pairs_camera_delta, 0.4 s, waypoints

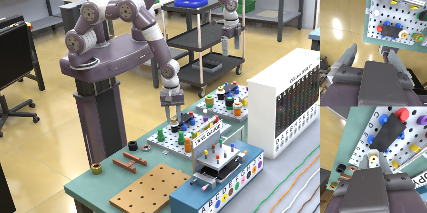R 56 52 1673, 8 89 44, 100 -9 0, 32. L 345 -273 1946, 9 89 46, -67 39 -63, 94. Base. Camera 892, -10 -89 -46

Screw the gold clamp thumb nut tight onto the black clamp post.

R: position x=+0 y=-1 z=+1 rotation rx=-3.7 ry=-40.4 rz=-20.6 grip=-13 | L: position x=+0 y=+0 z=+0 rotation rx=+0.1 ry=+0.0 rz=+0.0 | base forward=+0 left=+0 turn_left=+0.0
